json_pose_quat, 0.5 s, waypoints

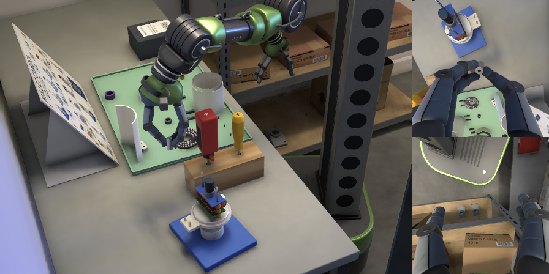R 116 -245 655, 6 15 -99, 91 40 12, 126, tips 0 -75 146, 12 74 147, -12 74 147. L 430 639 1081, -6 23 -97, 100 7 -5, 3, tips 0 10 146, 12 -12 148, -12 -7 146. Base. Camera 298 1639 1902, 4 -77 -63, -100 -1 -4
{"right": {"position": [0.116, -0.245, 0.655], "rotation": [0.017, -0.541, -0.837, -0.081], "gripper": 0.126, "thumb": [0.000, -0.075, 0.146], "index": [0.012, 0.074, 0.147], "middle": [-0.012, 0.074, 0.147]}, "left": {"position": [0.430, 0.639, 1.081], "rotation": [0.105, -0.680, -0.723, -0.064], "gripper": 0.003, "thumb": [0.000, 0.010, 0.146], "index": [0.012, -0.012, 0.148], "middle": [-0.012, -0.007, 0.146]}, "base": [0.000, 0.000, 0.000]}

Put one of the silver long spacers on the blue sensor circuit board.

{"right": {"position": [0.116, -0.246, 0.655], "rotation": [0.018, -0.544, -0.835, -0.081]}, "left": {"position": [0.364, 0.696, 1.075], "rotation": [0.008, -0.563, -0.826, 0.026], "gripper": 0.000, "thumb": [0.000, 0.007, 0.145], "index": [0.012, -0.007, 0.146], "middle": [-0.012, -0.007, 0.147]}}
